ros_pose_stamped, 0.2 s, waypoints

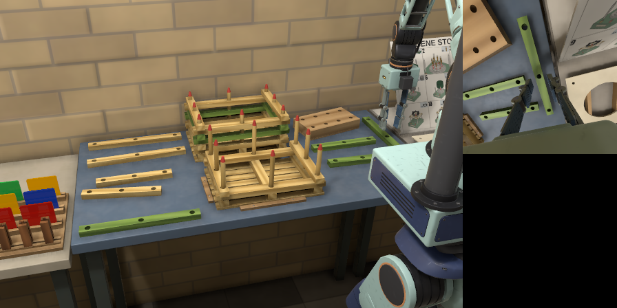R 514 -141 68, 0 0 -100, 0 -100 0, 38. Base. Camera -641 627 726, 84 -19 -51, -22 -97 -1
pose: {position: {x: 0.5136, y: -0.1412, z: 0.0676}, orientation: {x: 1.000, y: 0.001, z: 0.000, w: 0.001}}
gripper: {position: 0.0375}
base: {forward: 0.0000, left: 0.0000, turn_left: 0.000}

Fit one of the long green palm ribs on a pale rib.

pose: {position: {x: 0.5141, y: -0.1405, z: 0.0642}, orientation: {x: 1.000, y: 0.001, z: 0.000, w: 0.002}}
